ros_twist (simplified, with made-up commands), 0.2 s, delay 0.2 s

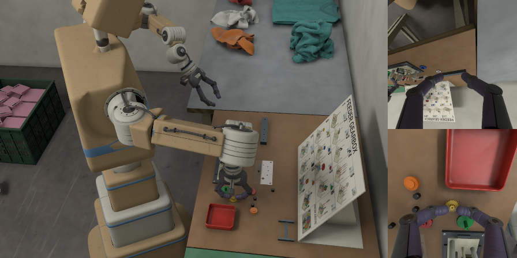R 309 -300 6, 0 0 -100, -88 48 0, 13, tips 0 -15 130, 0 14 131. L 409 112 108, 46 -46 -76, 71 71 0, 35, tips 0 26 146, 0 -25 147. Base. Camera -66 -1200 1196, 21 72 -66, 94 -33 -7

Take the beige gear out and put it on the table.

right_twist: {linear: {x: 0.012, y: 0.029, z: 0.099}, angular: {x: 0.08, y: 0.10, z: 0.45}}
right_gripper: {position: 0.013}
right_thumb: {thumb_x: 0.000, thumb_y: 0.000, thumb_z: 0.000}
right_index: {index_x: 0.000, index_y: 0.000, index_z: 0.000}
left_twist: {linear: {x: 0.000, y: 0.000, z: 0.000}, angular: {x: 0.00, y: 0.00, z: 0.00}}
left_gripper: {position: 0.034}
left_thumb: {thumb_x: 0.000, thumb_y: 0.000, thumb_z: 0.000}
left_index: {index_x: 0.000, index_y: 0.000, index_z: 0.000}
cmd_vel: {linear: {x: 0.000, y: 0.000}, angular: {z: 0.00}}
